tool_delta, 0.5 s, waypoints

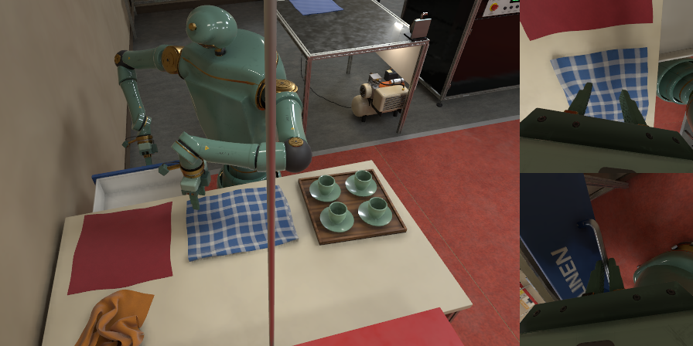R -494 1072 1139, 15 76 -63, -18 65 74, 10. L -211 848 773, -1 100 1, 18 -1 98, 50. Base. Camera 1774, -2 69 72, 100 2 0

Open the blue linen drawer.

R498511491499500501490 L500500500 B500500500
